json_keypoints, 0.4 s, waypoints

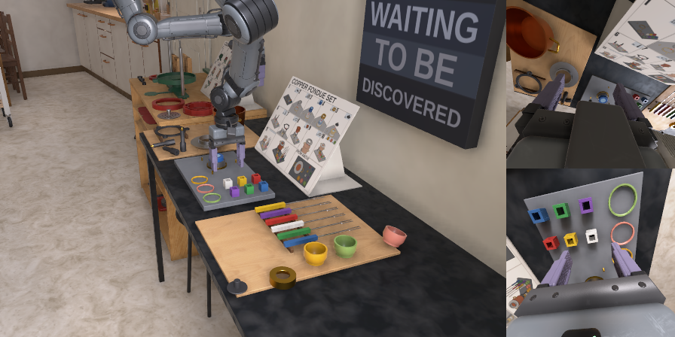R 210 -254 86, 0 0 -100, -98 20 0, 73. L 463 -6 261, 0 0 -100, 0 -100 0, 94. Base. Camera -426 -1326 633, 51 75 -41, 83 -56 1
{"right": {"points": [209.6, -254.4, 205.9, 255.8, -263.9, 86.1, 164.3, -245.1, 85.7]}, "left": {"points": [463.3, -5.7, 381.3, 463.3, -62.8, 261.4, 463.3, 51.2, 261.3]}, "base": [0.0, 0.0, 0.000]}

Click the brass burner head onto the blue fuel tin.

{"right": {"points": [166.1, -398.0, 206.4, 212.4, -407.3, 86.6, 120.9, -388.5, 86.2]}, "left": {"points": [463.3, -5.8, 381.2, 463.3, -62.8, 261.2, 463.3, 51.2, 261.2]}, "base": [-0.1, 0.0, 0.000]}
